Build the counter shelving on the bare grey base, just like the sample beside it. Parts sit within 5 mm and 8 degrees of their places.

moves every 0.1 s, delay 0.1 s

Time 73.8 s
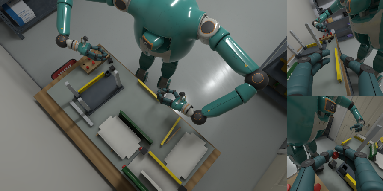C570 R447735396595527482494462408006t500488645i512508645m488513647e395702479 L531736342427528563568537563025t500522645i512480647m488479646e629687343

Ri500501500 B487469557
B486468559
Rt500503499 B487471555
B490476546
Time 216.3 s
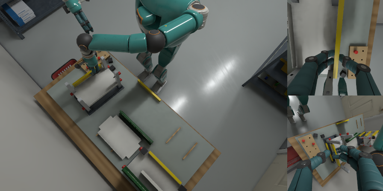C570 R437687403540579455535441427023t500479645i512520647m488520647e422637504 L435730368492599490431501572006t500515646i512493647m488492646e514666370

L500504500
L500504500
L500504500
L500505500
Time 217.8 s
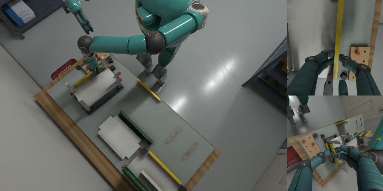C570 R437687403540579455535441427023t500479645i512520647m488520647e422637504 L435733367491599490432501573008t500517646i512492647m488492646e514667370

Lt500503500i500496500m500496500
L500499500t500507500i500489500m500490500
L500495500t500504499
L500490501t500500499
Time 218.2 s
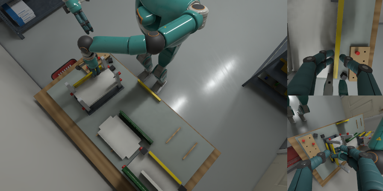C570 R437687403540579455535441427023t500479645i512520647m488520647e422637504 L435733367492599490432501573020t500522646i512485647m488485646e514667370

L501484501
L501478501499500501500e503485503
L504466504499505504500m500499500e512477499
L509456508498512507500
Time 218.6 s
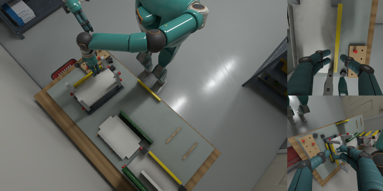C570 R437687403540579455535441427023t500479645i512520647m488520647e422637504 L435725368490599490432501574023t500521645i512480647m488481646e516661370

L514449512497520512500
L517451518497527516500
L519456527496531519500
L519467535496531519500
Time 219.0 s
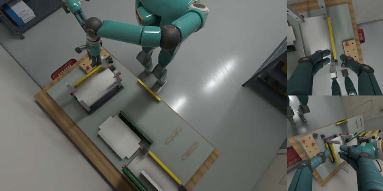C570 R437687403540579455535441427023t500479645i512520647m488520647e422637504 L440703375467594492460494592024t500521645i512480647m488480646e535650362

L515491543496531519500
L510514548496531519500e526511484
L507530547496531518500
L504537543497532518500
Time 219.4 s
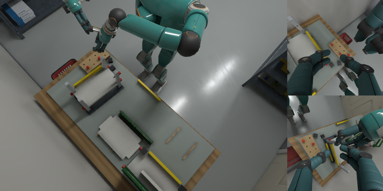C570 R437687403540579455535441427023t500479645i512520647m488520647e423637504 L445702393441580507507497600024t500521645i512480647m488480646e547654355

L500545535497532519500
L496548526497530519500
L494545519497526516500e496542489
R500500500 L493539513498522514500e493531494
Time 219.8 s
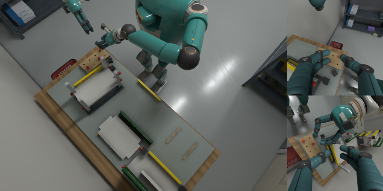C570 R437687403540579455535441427023t500479645i512520647m488520647e423637504 L444721408430564532550511586024t500521645i512480647m488480646e547672349

L493535511498520513500e491524498
L493534509498519512500e492534497
L492528507497517511500e496551497
L493529506497515510500e500566499
